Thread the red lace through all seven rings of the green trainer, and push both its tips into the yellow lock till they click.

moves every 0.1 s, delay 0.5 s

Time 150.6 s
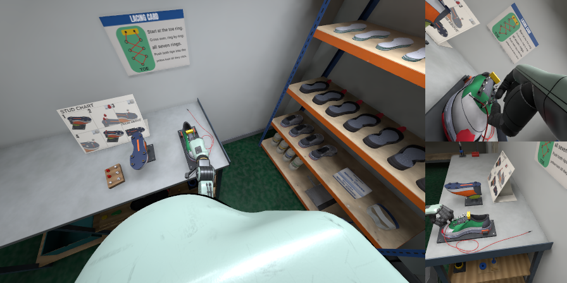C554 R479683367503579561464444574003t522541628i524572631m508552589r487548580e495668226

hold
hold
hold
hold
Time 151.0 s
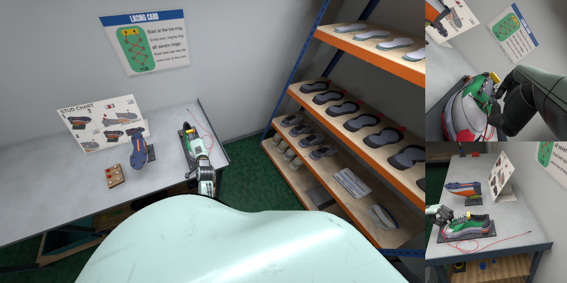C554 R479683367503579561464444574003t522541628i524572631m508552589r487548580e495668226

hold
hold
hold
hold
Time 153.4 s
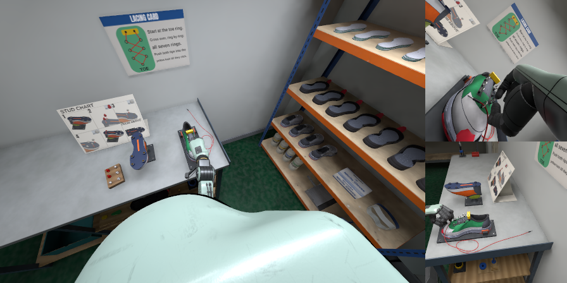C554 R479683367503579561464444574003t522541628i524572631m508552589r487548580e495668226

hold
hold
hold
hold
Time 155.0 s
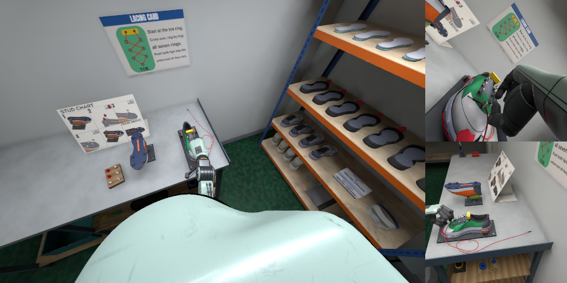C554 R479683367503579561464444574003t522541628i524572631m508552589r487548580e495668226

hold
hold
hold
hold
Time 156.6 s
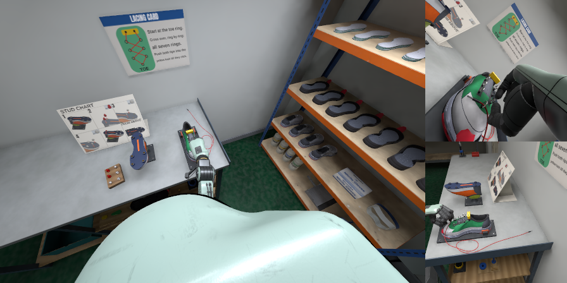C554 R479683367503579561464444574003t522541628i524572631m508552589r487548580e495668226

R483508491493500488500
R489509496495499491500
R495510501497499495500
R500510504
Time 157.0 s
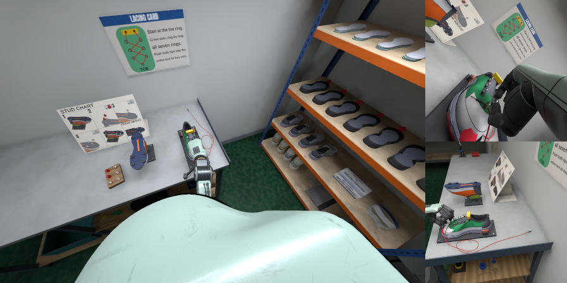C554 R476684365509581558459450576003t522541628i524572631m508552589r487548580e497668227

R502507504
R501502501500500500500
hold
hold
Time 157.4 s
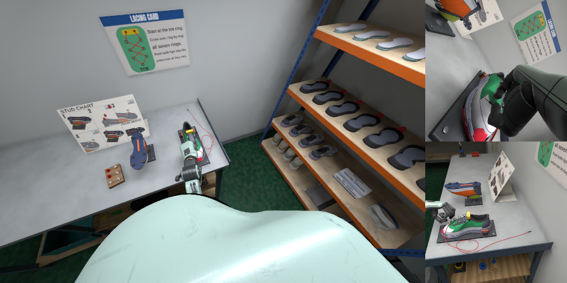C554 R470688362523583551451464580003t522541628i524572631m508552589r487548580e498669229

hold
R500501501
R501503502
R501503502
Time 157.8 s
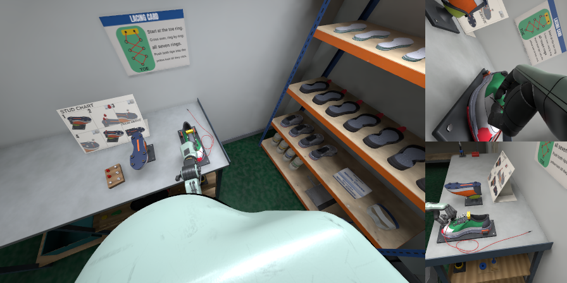C554 R471691363523583551451465580002t522541628i524572631m508552589r487548580e497669230

R501503502
Ri500501500
hold
hold
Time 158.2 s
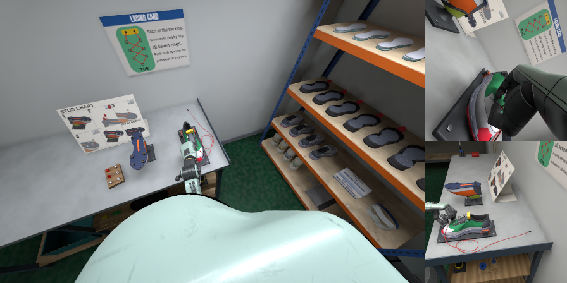C554 R471691363523583551451465580002t522541628i524572631m508552589r487548580e497669230

Rt500503500i500498501
Rt500505500i500497501
Ri500496501
Rt500504501i500496501
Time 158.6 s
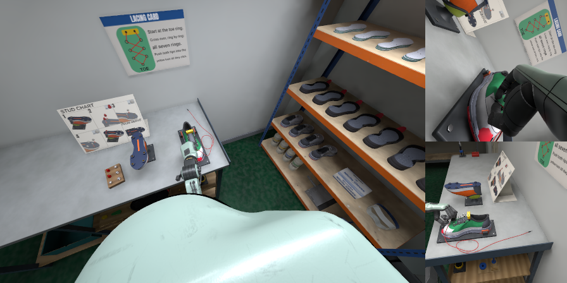C554 R471692364523583551451465580002t522541628i524571630m508552589r487548580e497669230

Ri500496501
Rt500503500i500496500
Rt501502498i501497499
Rt502510493i502490494m500500497r500500497
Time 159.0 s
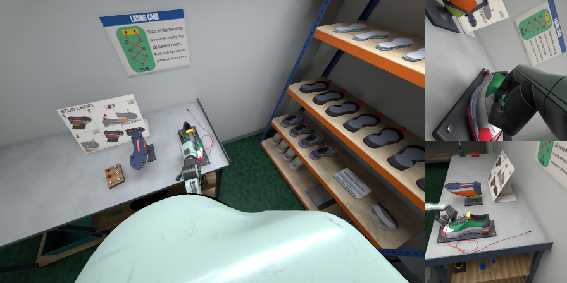C554 R471691364523583551451465580000t522544628i525569630m508552589r487548580e497669230

Rt503518489i504483489m500499496r500500496
Rt503521487i504481488
Rt503519489m500500496r500500496
Rm500500496
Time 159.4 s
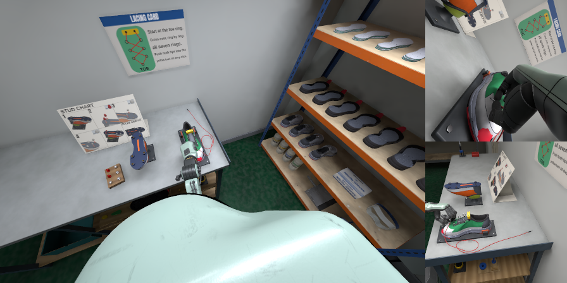C554 R471691364523583551451464580000t522546629i525567631m508552589r487548580e497669231

Rm500500496r500500497
Rm500500496r500501497
hold
Rm500500497r500501497
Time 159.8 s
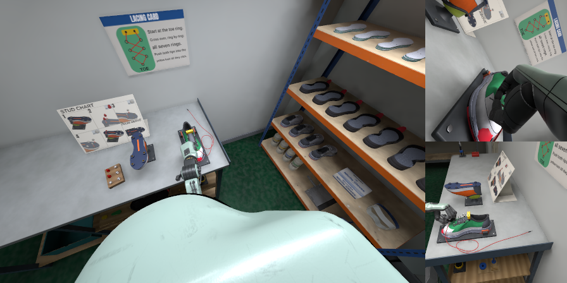C554 R471691364523583551451465580000t522548627i525566630m508551586r487548576e497669231

Rm500501497r500501497
hold
R500501500
R499501500499500501500m500501499r500502499
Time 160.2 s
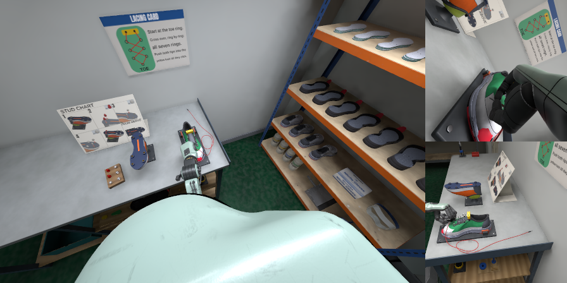C554 R471691364523583551451465580000t522548628i525566630m508552580r487549572e497669230

R498500499497497504500
R497500499496494508500t503517490i504483489m500501499r500501499
R496499499495492512500t503519489i504481487
R495498498493490514500t503517490i504483488
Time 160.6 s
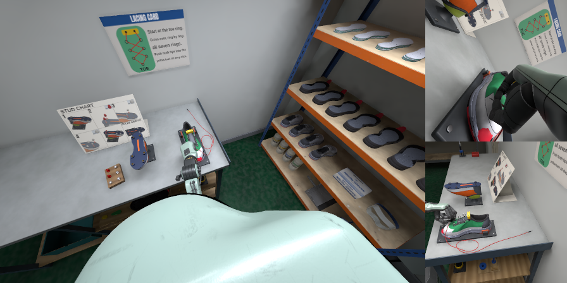C554 R471691364523583551451465580000t522548628i525566630m508553577r487550569e497669231

R490495496493489516500t503519489i504481487
R479490490491488520500
R468485483490488522500
R458481477491490522500
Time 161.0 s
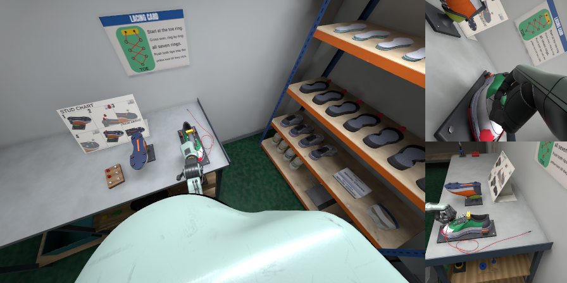C554 R469692363513587548449464578000t522548628i525566630m508554576r487552568e496669231

R452480473492493518500
R448482472494495513500
R453486476496499508500
R468494484496505504500
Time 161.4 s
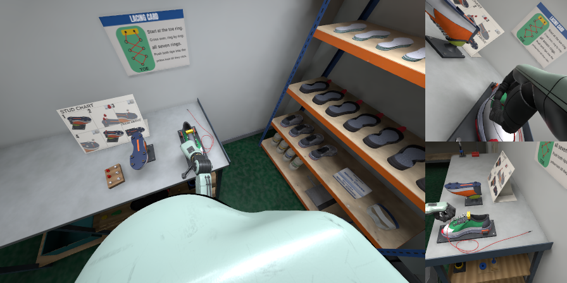C554 R461688359481591537447459574000t522548628i525566630m508554576r487552567e495669235

R482500492496509501500
R487501495497511500500
R489500496498509501500
R494500498499505501500
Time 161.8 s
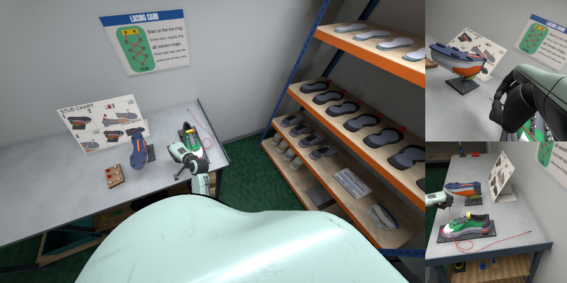C554 R439680348458587525450454574000t522548628i525566631m508554576r487552567e496669232

hold
Rt502515491i503483488
Rt502511494i503486491m500501498r500501499
R500501500500501500500t501507496i501490494
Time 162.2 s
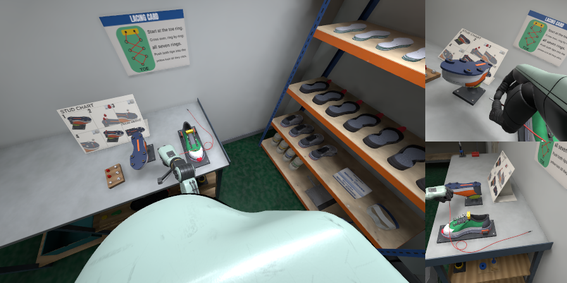C554 R430680344460588526462458582000t522548628i525566631m508554576r487552567e499669230

R501503501498507500500m500500499
R502505503496512500500m500499501
R502506504495514500500r500499501
R502507505495516499500t502510494i503489492
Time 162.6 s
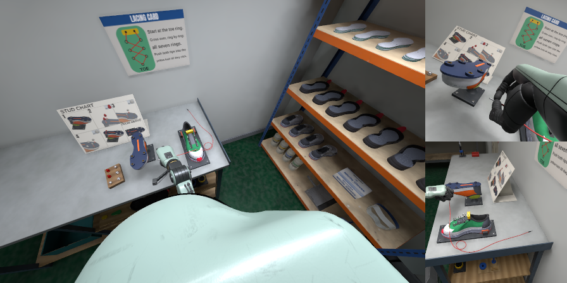C554 R430680344460588527464458583000t522548628i525566631m508554576r487552567e499669230

R502508506494519499500t502513493i503487491m500500501
R503509507493522499500t502515492i502485490
R504511508492525499500t502517490i501484489
R504512508492528500500t503519489i503482487
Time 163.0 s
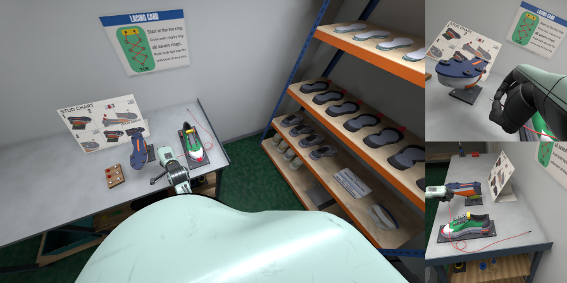C554 R430682345463589528475462589000t522547628i525565630m508554575r487553566e500669230

R504512509491529499500i504481487
R504512510490529499500
R504512510490529499500
R504513510490529499500
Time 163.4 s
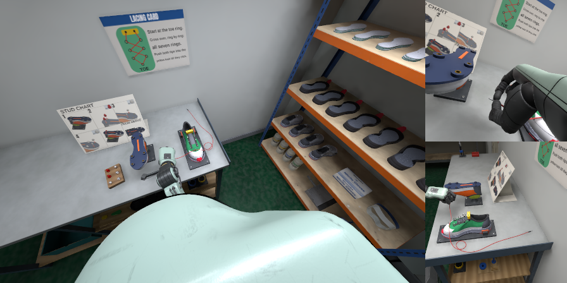C554 R432686348473592529504471596000t522547628i526565630m508554576r487552567e497669236

R504513510490529499500
R505513510490529499500
R505513510490529499500
R505513511489529499500
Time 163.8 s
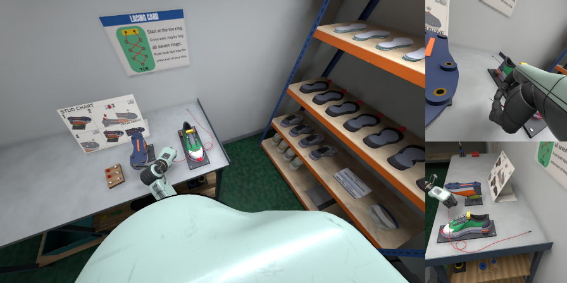C554 R435691352485595526545484588000t522548628i525566631m508554576r487552567e487668249

R506512510491527501500
R506512510495523503500
R505514512496518502500
R502516516495515501500
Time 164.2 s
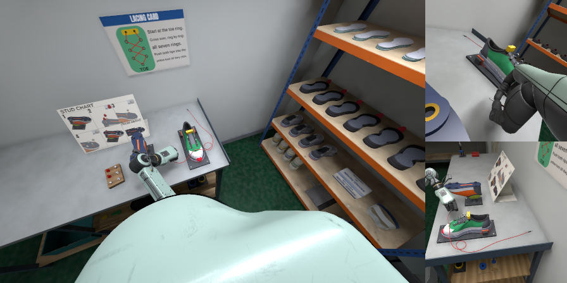C554 R438697355494598517579494561000t522548628i525566631m508554576r487552567e473664264

R500516517494511499500
R498513516494507498500
R499507510496504498500
hold
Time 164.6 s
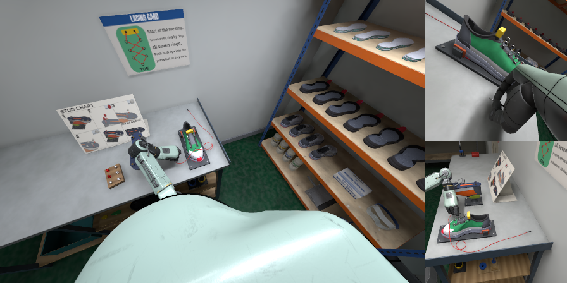C554 R440703360497600509596501527000t522548628i525566631m508554576r487552567e466657277

hold
Ri504481486
R499501500t503514492i504484489m500500499r500501499
Rt502510495i503488492
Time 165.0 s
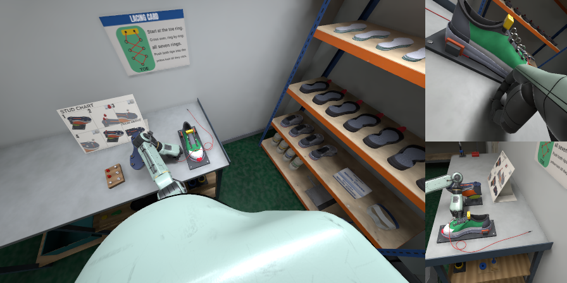C554 R440709366500600500599500512000t522548628i525566631m508554576r487552567e460649288

Rt501507496i502490493
Rt501509496i502489493
Rt501507497i501491494r500499500
hold
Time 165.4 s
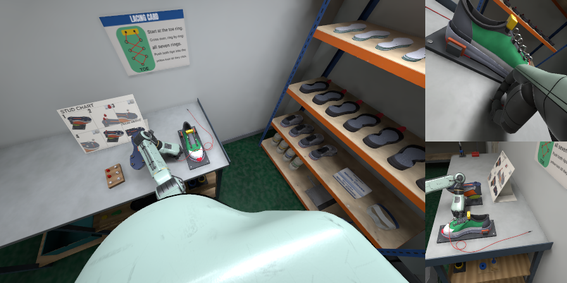C554 R440709366500600500599500511000t522548628i525566631m508554576r487552567e460649289

Rm500500501r500499501
hold
hold
hold
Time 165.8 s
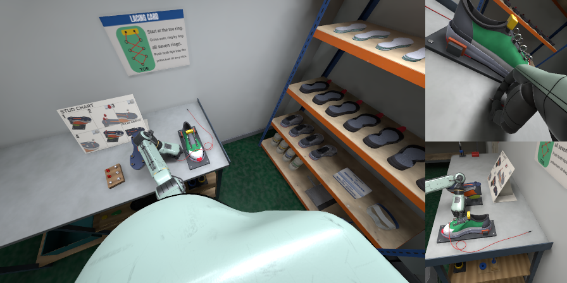C554 R440709366500600500599500512000t522547628i525566630m508554575r487553566e460649289

hold
hold
hold
Rt501505498i501493496
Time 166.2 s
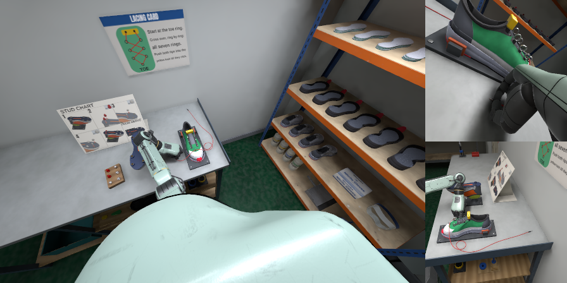C554 R440709366500600500599500512000t522547628i525565630m508554576r487552567e460649289

Rt500501500i500498499
Rt500499500i500501500
hold
Rt500499500i500501500
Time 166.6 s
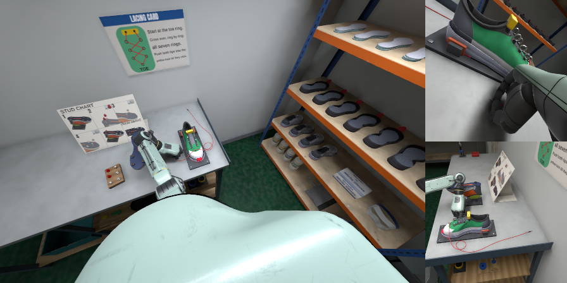C554 R440709366500600500599500512000t522547628i525565630m508554576r487552567e460649288

Rt500498500i500502500
Rt500496500i500504500
Rt500495500i499506500m500499505r500498504
Ri498506500m500498508r500497507
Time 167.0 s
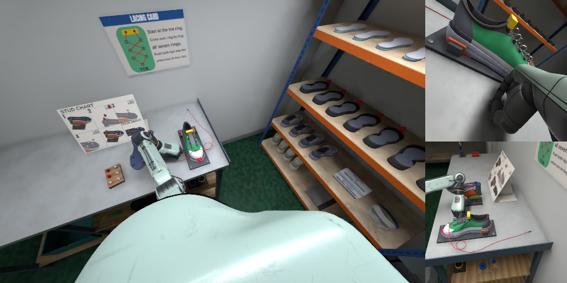C554 R440709366500600500599500512000t522546629i525566630m508554576r487552567e460649289

Ri499503500m500498509r500497508
Rm499500507r500499507
Rm499501505r500500505
Rm500500503
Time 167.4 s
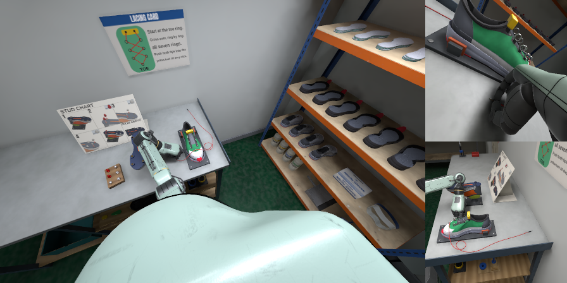C554 R440709366500600500599500512000t522543629i525569630m508554576r487551567e460649288

Ri500499500m500500502r500500502
R500498500500499500500
R500489500502496501500
R501482500503491501500m500500501
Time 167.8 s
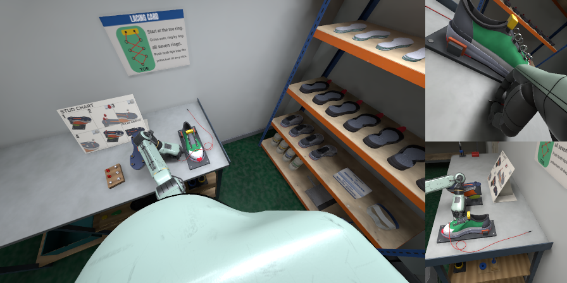C554 R440709366500600500599500512003t522541628i524573630m508552586r487548577e460649288

R501485500500485500500
R500491501498480499500
R500494502498476498500
R501495502499474499500
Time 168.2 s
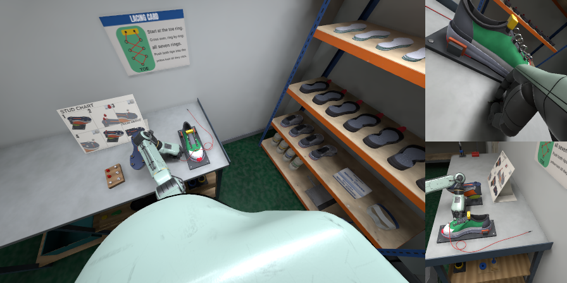C554 R440708366500600500599500513003t522540629i524573630m508552589r487548580e461650287

R501495501500474500500
R501495501501474500500
R500496501501474500500
R500497501501474501500
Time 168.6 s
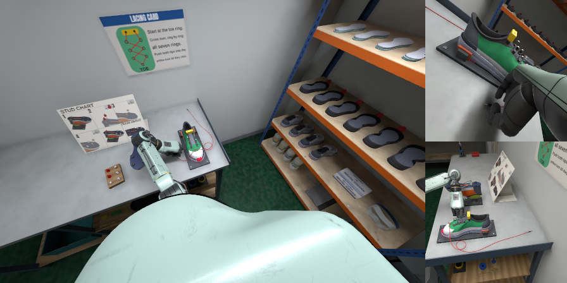C554 R440703367499600500593501538003t522540629i524573630m508552589r487548580e464655281

R500498502500474501500
R501498502500474500500
R501499501501474500500
R500499501501475501500
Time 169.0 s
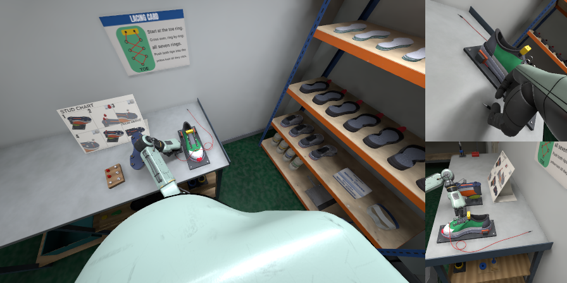C554 R440700368500600499570500571003t522540629i524573630m508552589r487548580e471660273

R500500501500475501500
R500500502500474501500
R500500502500474501500
R500500502500474500500
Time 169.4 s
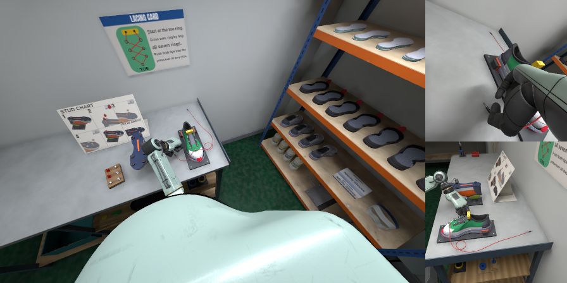C554 R440699368501600499536500593003t522540629i524573630m508552589r487548580e478664267

R500501501500474500500
R499501501500474501500
R499500501500474501500
R500500501500474501500
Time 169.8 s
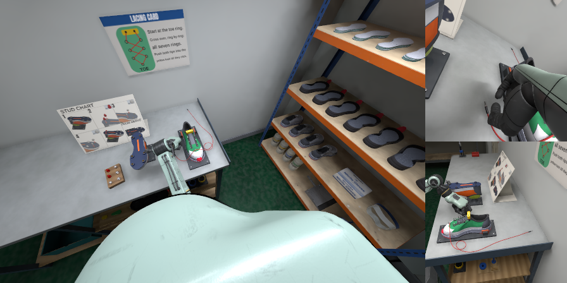C554 R440699369500600500497500600003t522540629i524573630m508552589r487548580e483665265

R500500502500474500500
R499500502500474500500
R499500501499474500500
R499499501499474500500
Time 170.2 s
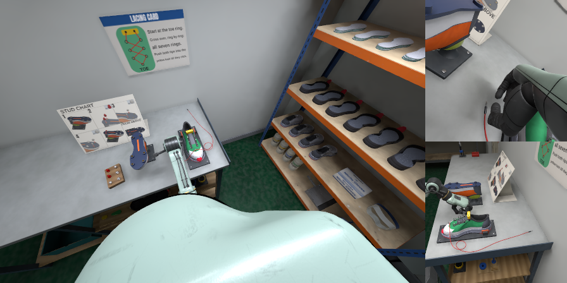C554 R440699370500600500458500591003t522540629i524573630m508552589r487548580e485665267

R499499501500474501500
R499499501500474501500
R499498501499474500500
R499498501499474500500
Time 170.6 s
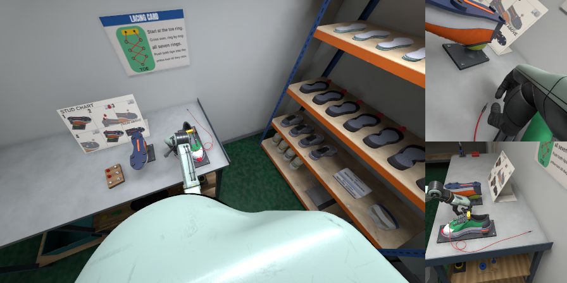C554 R439699370500600500426500567003t522540629i524573630m508552589r487548580e486663274

R499498501499474500500
R499498500500474500500
R499498500500475500500
R499498501499478500500
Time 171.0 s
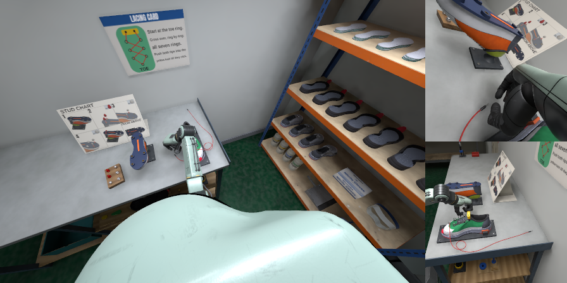C554 R439699370500600501405500532003t522540629i524572630m508552589r487548580e486658284

R499498501499483500500
R499499500500488499500
hold
R500499500500499500500
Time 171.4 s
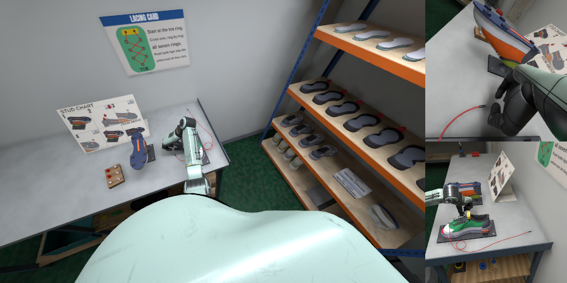C554 R438698370500600500400500492003t522540629i524572630m508552589r487548580e484651296

hold
hold
R501503498500496500500
R501507496500492500500
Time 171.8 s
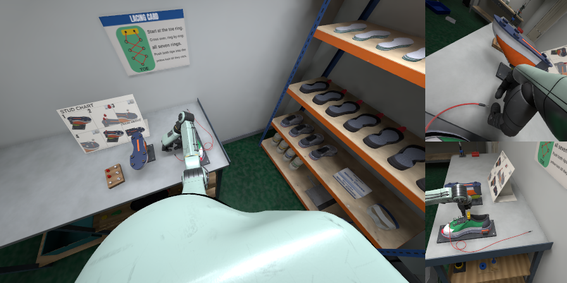C554 R438698371500600500405500469003t522540629i524572630m508552589r487548580e482647301

R502510494500488500500
R503511493500485500500
R503512492500484500500
R503512493500485500500
